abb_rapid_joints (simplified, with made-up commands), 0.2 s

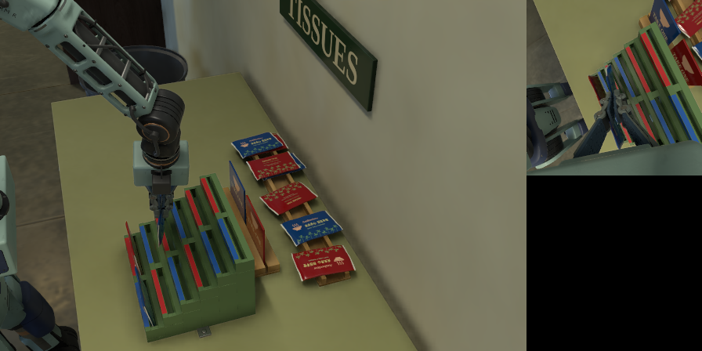R joints 44 22 28 127 12 42 -105, 374 -30 179, -3 33 -94, 98 -18 -10, 1. Torso joints 432. Base. Camera 274 -968 971, 25 75 -61, 95 -32 -1
MoveAbsJ [43.9,21.5,28.0,126.9,11.9,42.1,-105.1], v10, fine, tool0;
g_MoveTo 1.4;
Set_torso [432.0];
Set_base [0.0,0.0,0.0];

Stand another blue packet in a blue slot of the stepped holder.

MoveAbsJ [39.7,18.2,29.0,132.5,8.5,35.7,-103.6], v150, fine, tool0;
g_MoveTo 0.0;
Set_base [-0.2,-0.1,0.0];
